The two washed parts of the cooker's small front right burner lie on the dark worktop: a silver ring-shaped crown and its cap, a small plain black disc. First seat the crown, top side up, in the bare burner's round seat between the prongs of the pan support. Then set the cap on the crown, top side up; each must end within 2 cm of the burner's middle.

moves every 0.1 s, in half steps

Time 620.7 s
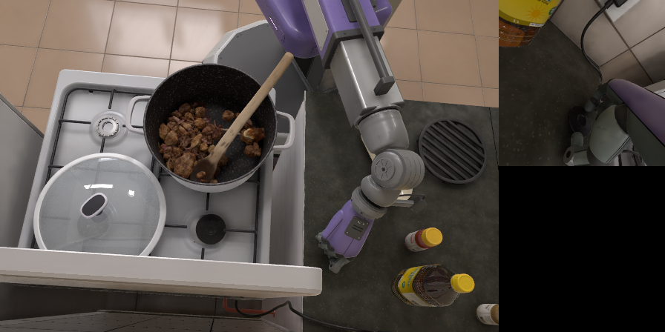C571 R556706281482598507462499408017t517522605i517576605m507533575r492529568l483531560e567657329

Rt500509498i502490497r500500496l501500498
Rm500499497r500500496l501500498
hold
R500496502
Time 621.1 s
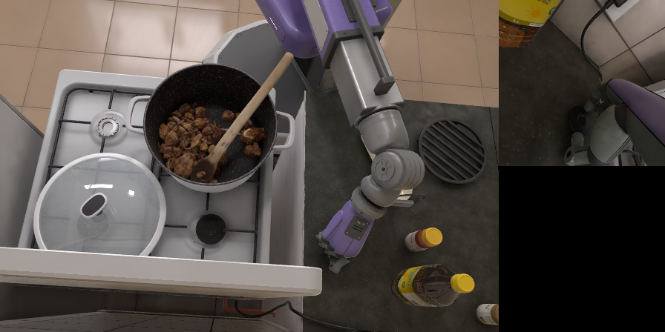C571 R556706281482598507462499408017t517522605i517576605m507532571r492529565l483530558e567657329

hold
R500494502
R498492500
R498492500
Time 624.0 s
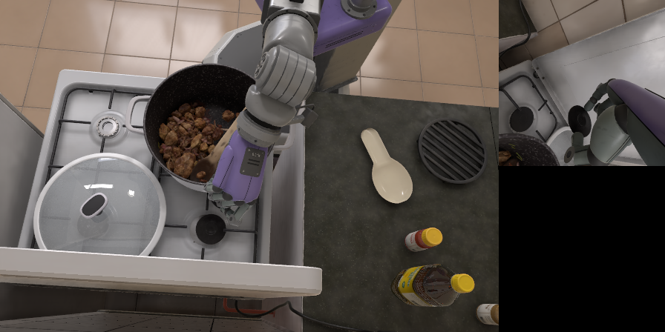C571 R496662296451587496501496400017t517522605i517576605m507532571r492529565l483530558e524626348

R397484540500484500500
R394488542500484500500
R398492544498484500500
R400500548498484500500
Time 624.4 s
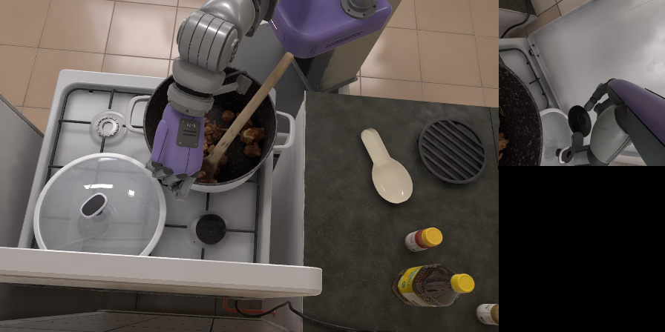C571 R474661305453587490514496401017t517522605i517576605m507532571r492529565l483530558e502625358

R400506552500482500500
R403514555500482500500
R405520557500484498500
R411530559500484496500
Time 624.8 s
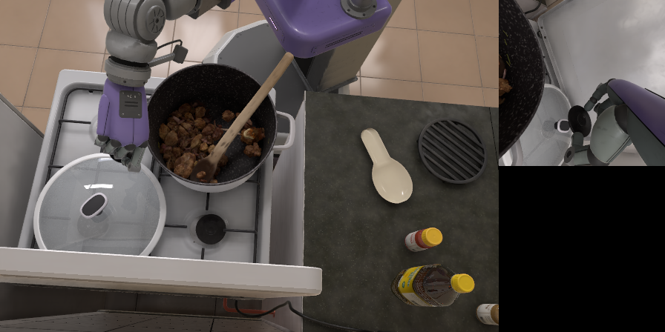C571 R453665316456588483527495404017t517522605i517576605m507532571r492529565l483530558e482627368

R415538563500484496500
R427546566500484494500
R434556569503484492500
R446564570505482488500
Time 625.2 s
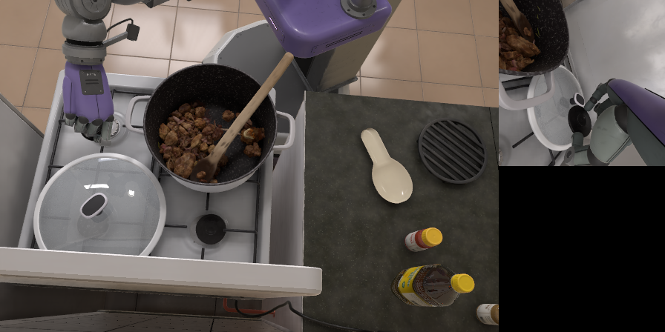C571 R438676330463590479538494408017t517522605i517576605m507532571r492529565l483530558e463635380

R458572571507482485500
R473578566510482479500
R483582559512482475500
R493574544514486475500
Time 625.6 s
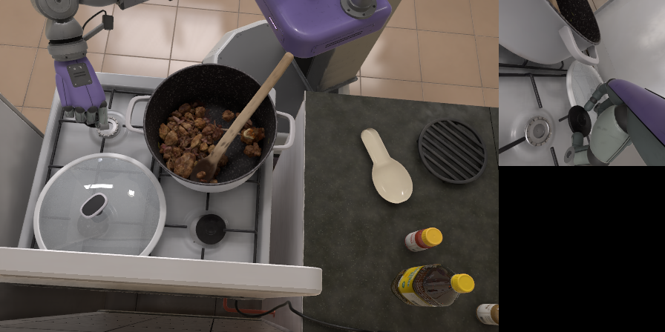C571 R433694343481596481549493413017t517522605i517576605m507532571r492529565l483530558e448648389

R500562528514488479500
R501544514509492485500t501508499i501489496m500500499r500500498l500501499
R502530506505496490500
R502514502
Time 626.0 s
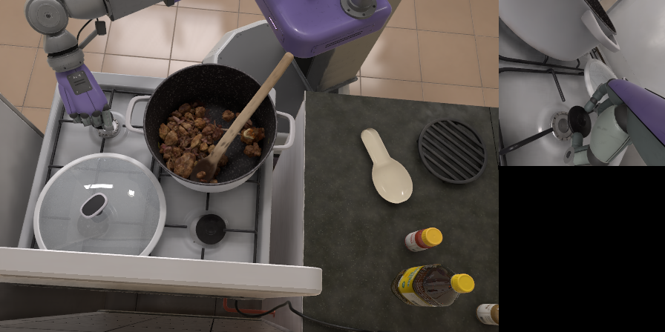C571 R434703346491599486553492416017t517522606i517575605m507532570r492529564l483531556e441656388

hold
R500498502502500500500
hold
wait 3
R502496502
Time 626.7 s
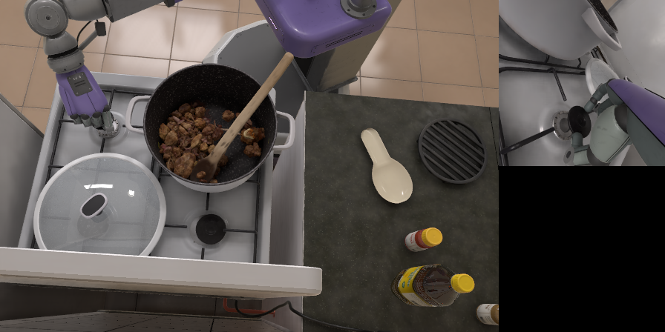C571 R434703346491599487553493416017t517522606i517575605m507532570r492529564l483531556e441656388

hold
R502498502
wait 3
R502500502
R502504500
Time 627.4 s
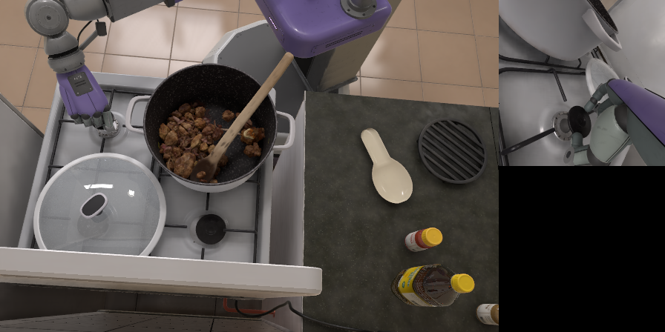C571 R434703346491599487553493416017t517522606i517575605m507532570r492529564l483531556e441656388

R502508500
R502510500
R502510502
R500508502
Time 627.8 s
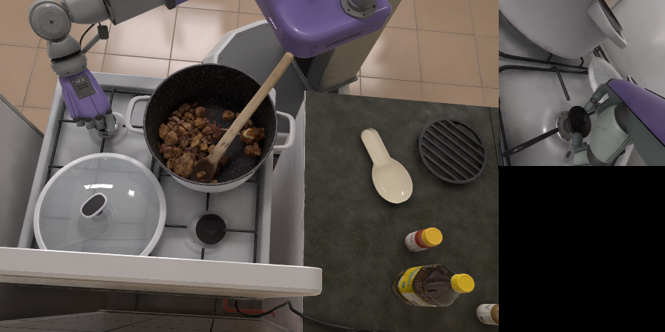C571 R434706346491599487553493416017t517522606i517575605m507532570r492529564l483531556e442658388

R500508502
R500508502
R502510502
R502510502
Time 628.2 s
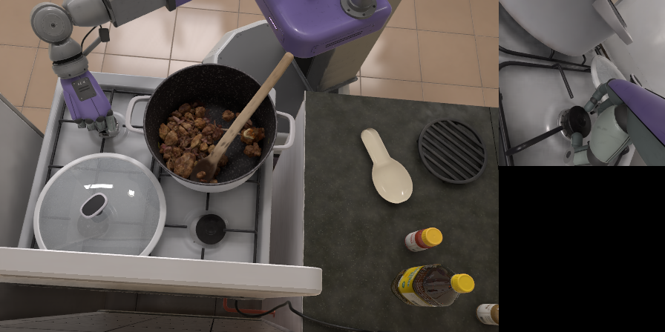C571 R434708346491599487553493416017t517522606i517575605m507532570r492529564l483531556e442660388

R502510500
R500508500
R500508502
R500508502
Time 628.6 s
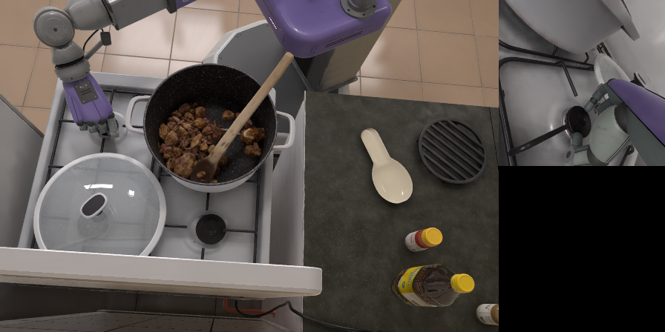C571 R434711346491599487553493416017t517522606i517575605m507532570r492529564l483531556e442662388

R500506502
R500496502
R500496502
hold
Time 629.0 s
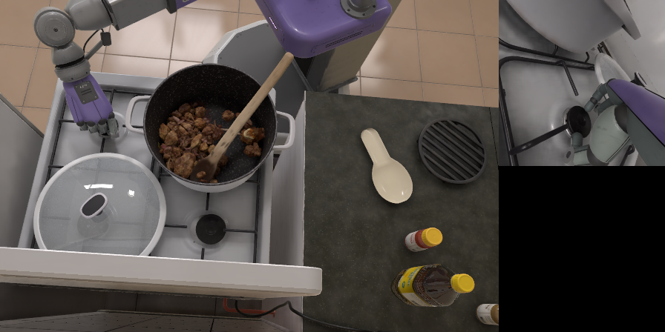C571 R434711346491599487553493416017t517522606i517575605m507532570r492529564l483531556e442663388

Rt500509497l501500501
hold
hold
Rt500506498i501493497
Rt500501500i500498500l500500499
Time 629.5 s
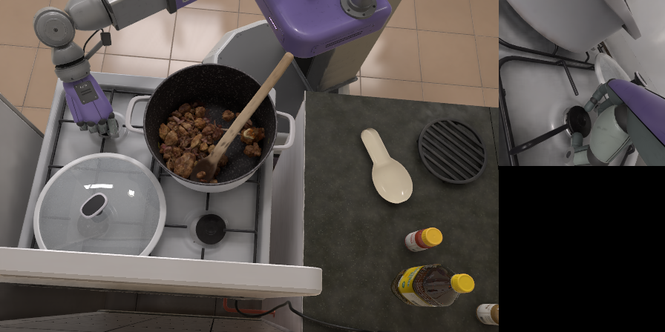C571 R434711346491599487553493416017t517522606i517575605m507532570r492529564l483531557e442663388

Rt500499500i500501500l499500500
Rt500499501l499500500
Rt500499501i500501500l500500501
Rt500499501i500502500l501500500
Rt499495502i499504501
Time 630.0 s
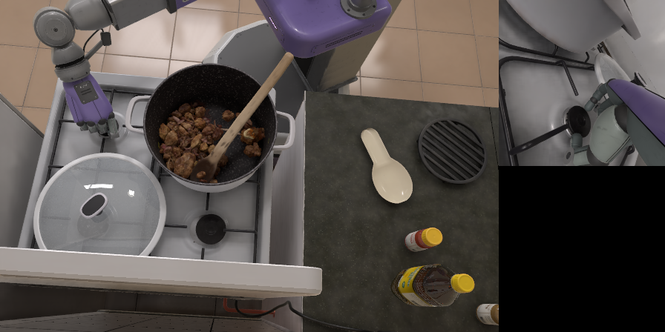C571 R434711346491599487553493416019t517521606i516577605m507532570r492529564l482531556e442662388

Rt498491504i499505504m500501507r500501506l500500502
Rt498491503i499504504m500502511l500500505
Rt499496501m500503513l500500508
R500496502r499502509l500500510
